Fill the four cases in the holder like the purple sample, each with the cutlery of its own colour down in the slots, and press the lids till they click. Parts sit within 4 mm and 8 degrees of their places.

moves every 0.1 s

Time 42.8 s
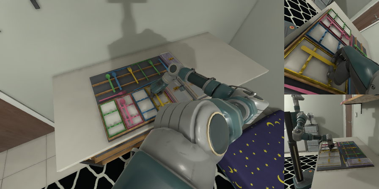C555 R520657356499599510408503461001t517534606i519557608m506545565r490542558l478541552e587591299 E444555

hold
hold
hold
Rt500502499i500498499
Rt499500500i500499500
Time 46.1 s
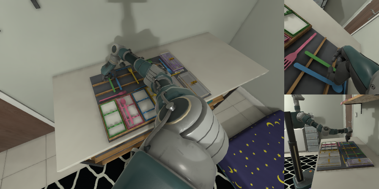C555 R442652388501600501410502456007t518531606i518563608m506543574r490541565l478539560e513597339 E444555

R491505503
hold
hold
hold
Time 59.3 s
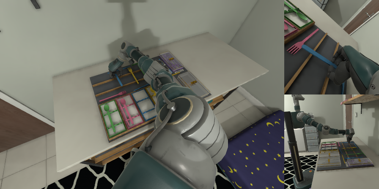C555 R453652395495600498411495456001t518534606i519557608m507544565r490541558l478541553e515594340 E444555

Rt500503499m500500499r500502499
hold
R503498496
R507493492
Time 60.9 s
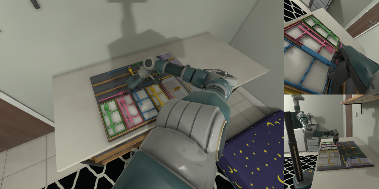C555 R485648357494600503409496458001t518534606i519557608m507544565r490543557l478541552e575589319 E444555

R530509468501501499500
R521511476
R514512483
R506509491500500500500
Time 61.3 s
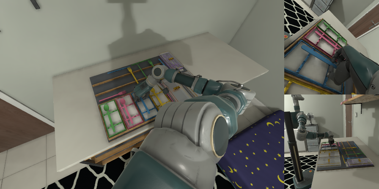C555 R497652346494600504409497459001t518534606i519557608m507544565r490543557l478541552e583592307 E444555

R502505496
hold
hold
hold
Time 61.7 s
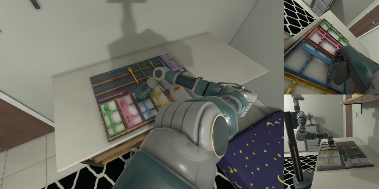C555 R497654345494600504409496459001t518534606i519557608m507544565r490543557l478541552e584592306 E444555

hold
hold
R498501500
hold
hold
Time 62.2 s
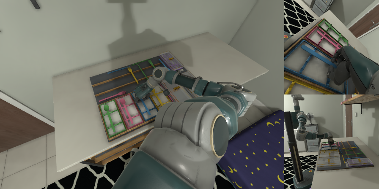C555 R497654345494600504409496459001t518534606i519557608m507544565r490543557l478541552e583592306 E444555

hold
R499504499500502500500
R499507499
R499507499500502500500
R500506499
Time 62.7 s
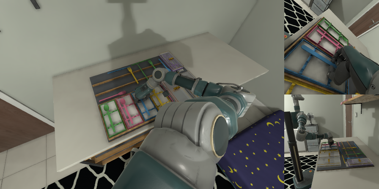C555 R497655345494600504408496461001t518534606i519557608m507544565r490543557l478541552e583593306 E444555

R500506499
R500506499
hold
R499502500
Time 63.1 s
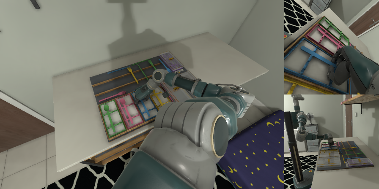C555 R497657345494600504408496462001t518534606i519557608m507544565r490543557l478541552e583594306 E444555

hold
hold
R500501499t501502500
Rt500501500i500499499
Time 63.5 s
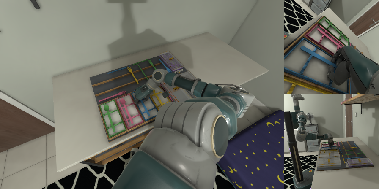C555 R497657345494600504408496462001t518534606i519557608m507544565r490543557l478541552e583594306 E444555

Rt500499500i500501500
Rt500499500i500501500
Rt500498500i500502500
Rt500497500i500502500
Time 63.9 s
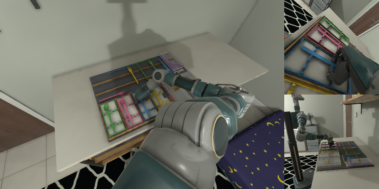C555 R497657345494600504408496462004t518533606i519559608m507544565r490543557l478541552e583594306 E444555

Rt500497500i500503500
Rt500499500i500502500
R499499499i499502500m500499504r500500503l500500502
R499493500t500501500m500500506r500500504l500499503
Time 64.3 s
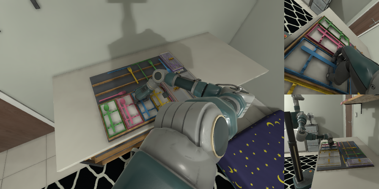C555 R497657345494600504408496462007t518531606i518562608m507544566r490542558l478541553e583594306 E444555

R497486503501502500500m500500506r500499504
R492482513500507500500m500500505r500500503
R486483522499513500500m500500502r500498504l500500502
R482486530499517500500m500500502e491493519
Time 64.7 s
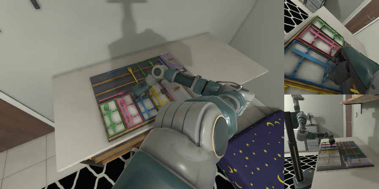C555 R494651350494600505405496470007t518531606i518563608m507544572r490541563l478540556e582592308 E444555

R480491532500519500500m500500502r500499503
R480495534500519500500l500500502
R479497533499519500500
R479498534499520500500
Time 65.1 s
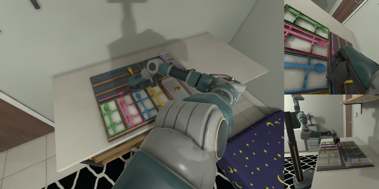C555 R487648362496600505400496493007t518531606i518563608m507544574r490540566l478540558e577590316 E444555

R479499533500520500500l501500501
R480500533500519500500
R480501533500519500500
R479502533500520501500l500499501
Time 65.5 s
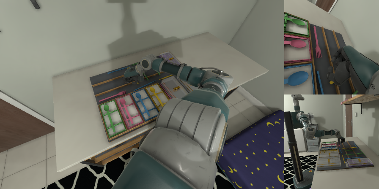C555 R479648375497600504402496520007t518531606i518563608m507544574r490540566l479540559e569590324 E444555

R479502532500520501500
R479503532500519501500
R479503532500519500500
R480504532500519500500
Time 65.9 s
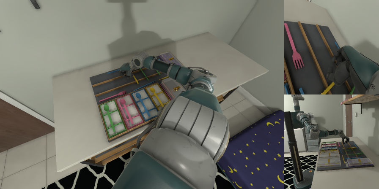C555 R470649391498600504413496549007t518531606i518563608m507544574r490540566l478539560e558595329 E444555

R480504532500519500500
R480505531500519501500
R479505532501520501500
R479506532501520500500
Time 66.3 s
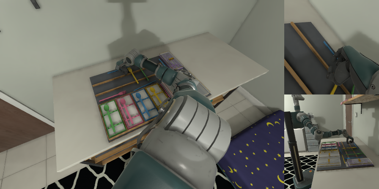C555 R463650403498600504427496568007t518531606i518563608m507544574r490540566l478539560e543602332 E444555

R479506531500519500500
R480508530500518500500
R482508528501517501500
R486509521501514500500
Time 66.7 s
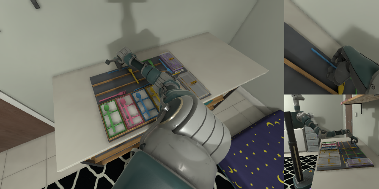C555 R454653418498600504450496587007t518531606i518563608m507544574r490540566l478539560e524604334 E444555

R491508514501510500500
R496506506
hold
hold
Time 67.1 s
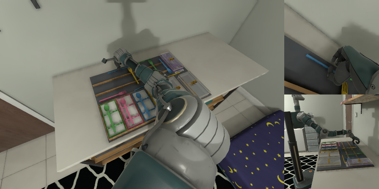C555 R452655422498600505458495591007t518531606i518563608m507544574r490540566l478539560e517604334 E444555

hold
R500500499
R500501499t500502500i500498499
R504504499i500497499m500500499l500500499
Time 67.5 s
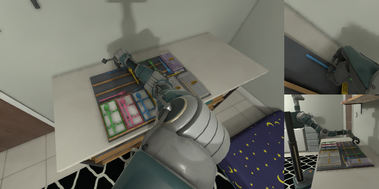C555 R452656422498600505458495591006t518532606i518562608m507544574r490540566l478539560e516604334 E444555

R507507499i500498500m499500500l501500500
R507510499500501500500i500498499l501500499
R503511498i500501500m500500501l501500500
R500511498
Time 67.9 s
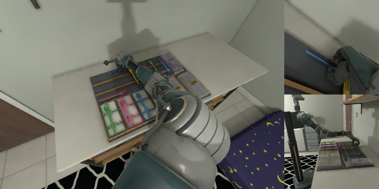C555 R453660422498600505459495591004t518533606i518561607m506543574r490540566l479539559e517604334 E444555

R500511499
R501509499
R501506498i500499500
hold
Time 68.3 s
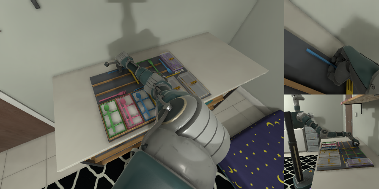C555 R453662423498600505459495591004t518533606i518561607m506543574r490540566l479539559e516605333 E444555

hold
Rt500504501i501495500
hold
hold
Ri500495500
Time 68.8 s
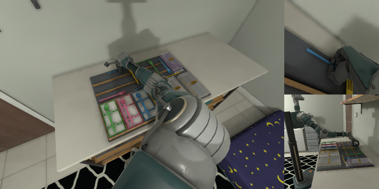C555 R453662423498600505459495591000t518536606i519557607m506543574r490540566l479539559e515605334 E444555

hold
Rt500502500i500496500
R500504499t500500499i500499499m500500499
Rt500502498i500498498m500500497r500500497l500500498
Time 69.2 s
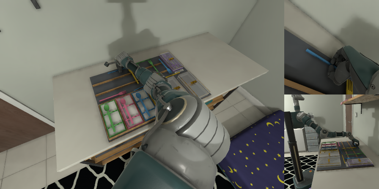C555 R453662423498600505459495591000t518536606i519554608m507543574r490540566l479539559e515605334 E444555

R500502498l500500497
R501498498t500504499i500497499m500500497r500500497
R501494498m500500497r500500497l501500497
R500489498
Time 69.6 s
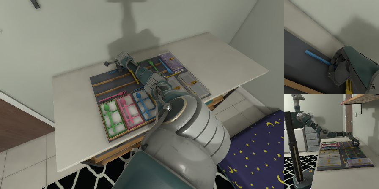C555 R454661422498600505459495591000t517536606i519554607m507544570r490540562l479539555e516605333 E444555

R500483498m500500497r500500497l500501498
R501478499
R501481499m500500497r500501498l500501498
hold
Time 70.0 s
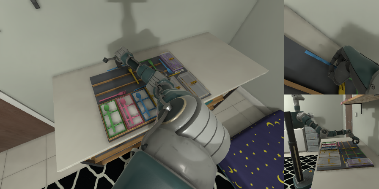C555 R453654422498600505459495591000t517536606i519554607m507544566r490541559l479540553e518604334 E444555

R500498498
Rt501504499m500501498r499501499l500501499
hold
hold
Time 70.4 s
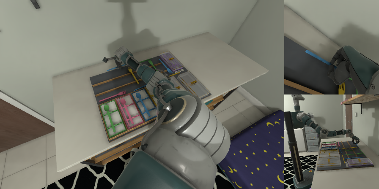C555 R453654422498600505459495591000t517537606i519554608m507545564r490542558l479541552e518604334 E444555

hold
R501499498
hold
R501499499
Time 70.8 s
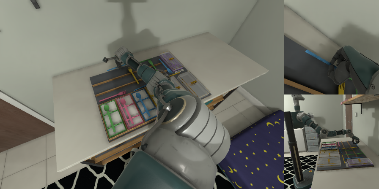C555 R454654422499600505459495591000t517537606i519554608m507545564r490542558l478541552e519604334 E444555

hold
hold
R504496492500496500500
R508493483500492500500
R514492473500487500500
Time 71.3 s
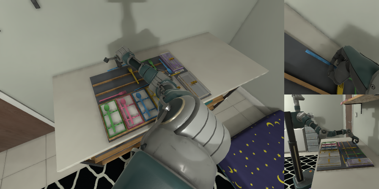C555 R455652420498600505454495589000t518537606i519554608m507545564r490542558l478541552e523604334 E444555

R517494466499483500500
R519495462498480500500
R519495461498479500500
R519496460499479499500
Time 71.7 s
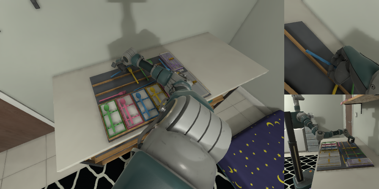C555 R462650406498600503433496574000t518537606i519554608m507545564r490542558l478541552e541603331 E444555

R519497460499479499500
R519497460499479500500
R519497460499479500500
R520498460499479499500
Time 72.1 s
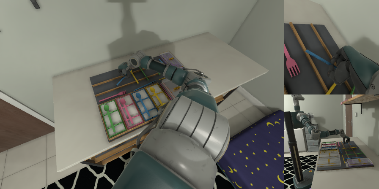C555 R469648390498600502414498552000t518537606i519554608m507545564r490542558l478541552e557596329 E444555

R520499460499479499500
R519499460499480499500
R519499460499480499500
R519500460499479499500
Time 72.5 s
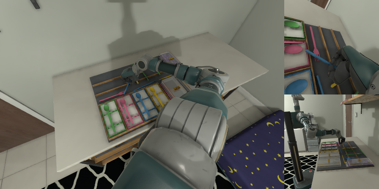C555 R477648374500600501403500525000t518537606i519554608m507545564r490542558l478541552e569589325 E444555

R519501460499479499500
R519501460499479499500
R519501460499479499500
R518502460500480499500
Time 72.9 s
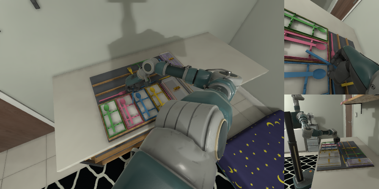C555 R483648360501600501400501499000t518537606i519554608m507545564r490542558l478541552e576587319 E444555

R518504460500480498500
R518506461500480498500
R516507463500481499500
R513509471500486499500
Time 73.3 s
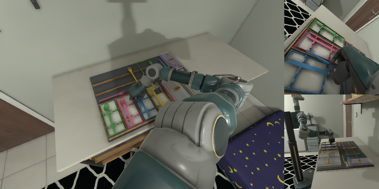C555 R491650343502600502405503468000t518537606i519554608m507545564r490542558l478541552e582588312 E444555

R508510480499490499500
R504508490
R501504497500498500500
Re501496502
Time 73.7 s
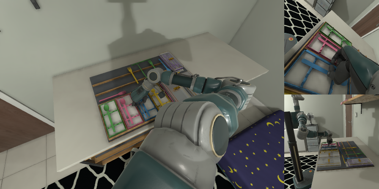C555 R494652338503600502409503460000t518537606i519554608m507545564r490542558l478541552e583588311 E444555

R499500499500500500500
hold
R499501499
R498503501501500500500
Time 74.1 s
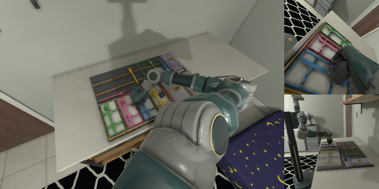C555 R494652337503600501409503460000t518537606i519554608m507545564r490542558l478541552e583587311 E444555

R497505502502501500500
R498507502
R499509500
R499509499
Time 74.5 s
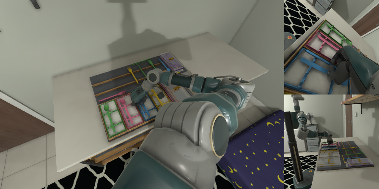C555 R493654338503600503408504460000t518537606i519554608m507545564r490542558l478541552e582588312 E444555

R499507499
R500504499
R500503499
hold
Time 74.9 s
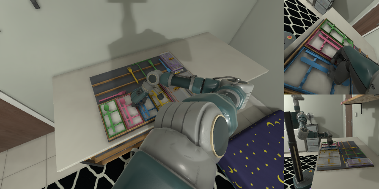C555 R493656338503600503408504460000t518537606i519554608m507545564r490542558l478541552e582588312 E444555

hold
hold
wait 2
R499501499
hold
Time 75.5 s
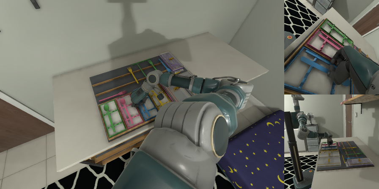C555 R493657338503600503408504460000t518537606i519554608m507545564r490542558l478541552e582589312 E444555

hold
hold
Rt500502499i500498499
Rt499500500i500499500
Rt500499500i500501500
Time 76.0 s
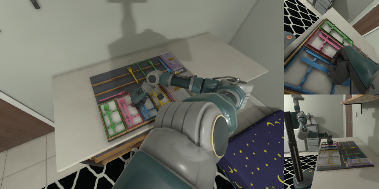C555 R493657338503600503408504460000t517536606i519554608m507545564r490542558l478541552e582589312 E444555

Rt500498500i500502500
R499501500t501497500i500503500
Rt500497500i499503500
Rt500498500i499505500m500500502r500500501l500500501
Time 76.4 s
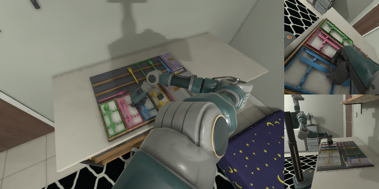C555 R493657339503600503408504460003t518533606i518557608m507545564r490542558l478541552e582589312 E444555

hold
R500496499
R500488499
R503484504500504501500m500499502r500500502l501499502
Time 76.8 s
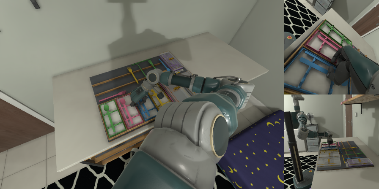C555 R493653339503600503408504461005t517533606i518561608m507545566r490542559l478541553e582588312 E444555

R508487512499512502500m500499505r500500503l501498503
R513492519499518502500m500500505r500500503l500499502
R515495521499520502500m499500505r500500503l500500502
R514497522500520502500m499500502l500500502
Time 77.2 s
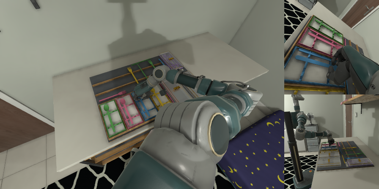C555 R498650346500600501401500484005t517533606i518561608m506544572r490541563l478540556e585589306 E444555

R514497522500520502500m500500502r500500502
R514497522500520502500r500500502l500500502
R514498521500521502500
R514499521501521502500m500500501r500499501l501500501
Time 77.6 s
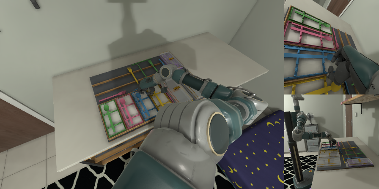C555 R504648356497600501401497513005t517533606i518561608m507544573r490541565l478540559e587592299 E444555

R514498521501520502500r500499501
R514498521501520502500l501499501
R514498521501520502500e502501492
R514498521501520502500
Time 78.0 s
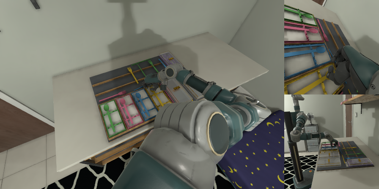C555 R510647365494600504409493540005t517533606i518561608m507544574r490540566l479539560e588594294 E444555

R514499520501520502500
R513499520501520502500
R513499521502520501500
R513499521502520501500
